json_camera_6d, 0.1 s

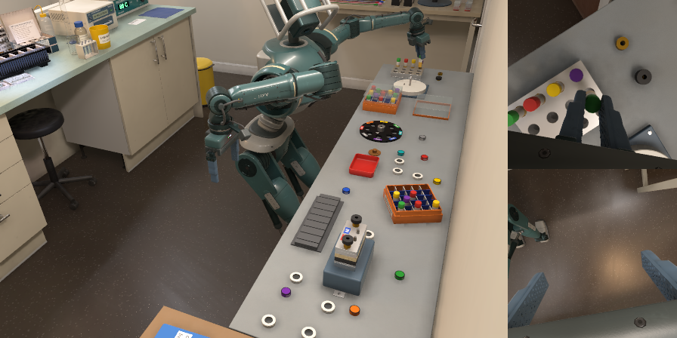R -82 -6 1332, 5 83 55, -44 51 -74, 110. L 802 -545 2235, 35 72 60, 35 50 -79, 17. Base. Camera 915, -5 -83 -55
{"right": {"position": [-0.082, -0.006, 1.332], "rotation": [0.897, 0.206, -0.392, -0.440, 0.511, -0.738], "gripper": 0.110}, "left": {"position": [0.802, -0.545, 2.235], "rotation": [0.871, -0.485, 0.077, 0.348, 0.499, -0.794], "gripper": 0.017}, "base": [0.000, 0.000, 0.000]}

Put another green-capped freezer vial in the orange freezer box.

{"right": {"position": [-0.082, -0.006, 1.332], "rotation": [0.897, 0.206, -0.392, -0.440, 0.511, -0.738], "gripper": 0.110}, "left": {"position": [0.800, -0.567, 2.206], "rotation": [0.872, -0.484, 0.077, 0.348, 0.500, -0.793], "gripper": 0.012}, "base": [0.000, 0.000, 0.000]}
